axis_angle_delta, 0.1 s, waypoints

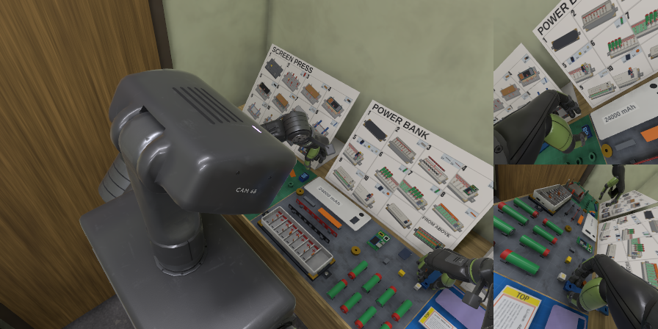R 579 -221 21, 0 0 -100, 9 100 0, 12, tips 15 32 124, 24 59 125, 6 60 125, -10 41 58, -21 40 52. L 585 217 113, 0 0 -100, -100 -9 0, 36, tips 15 -21 124, 24 -72 125, 6 -72 125, -10 -40 66, -21 -39 60. Base. Camera -50 -223 862, 44 54 -72, 78 -62 1

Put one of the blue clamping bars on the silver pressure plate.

right position: 0.0 -0.3 1.1; rotation: -0.50 0.86 0.10 0.3; gripper: 0.0; thumb: 0.2 2.6 -1.0; index: -0.2 -1.3 -0.5; middle: 0.0 -1.2 -0.5; ring: -0.1 0.1 -0.2; little: 0.0 0.0 0.0
left position: 0.0 0.0 0.0; gripper: 3.6; thumb: 0.0 -0.1 0.0; index: 0.0 0.1 0.0; middle: 0.0 0.1 0.0; ring: 0.0 0.0 0.0; little: 0.0 0.0 0.0
base: 0.0 -0.1 0.0
